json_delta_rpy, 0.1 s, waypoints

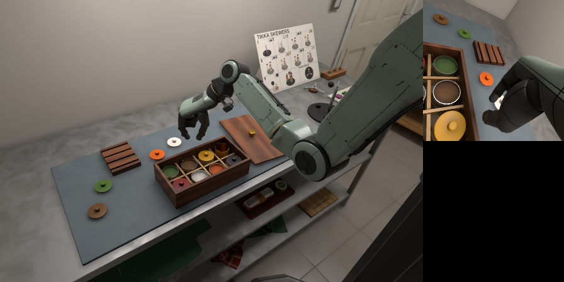R 548 -215 111, -1 0 -100, 96 26 -1, 9, tips 19 36 149, 21 75 150, 9 54 81, -14 49 73. Base. Camera 255 468 704, 24 -73 -64, -93 -35 5

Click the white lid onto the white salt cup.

{"arm": {"position": {"x": 26.5, "y": -11.4, "z": -2.5}, "rotation": {"roll": 0.3, "pitch": -0.5, "yaw": -0.5}, "grip": 0.07, "thumb": {"thumb_x": 0.1, "thumb_y": 0.5, "thumb_z": 0.0}, "index": {"index_x": -0.2, "index_y": 0.0, "index_z": -0.1}, "middle": {"middle_x": -1.0, "middle_y": -1.1, "middle_z": 5.7}, "ring": {"ring_x": 1.0, "ring_y": -0.5, "ring_z": 4.5}}, "base": {"forward": 0.2, "left": 0.0, "turn_left": 0.1}}
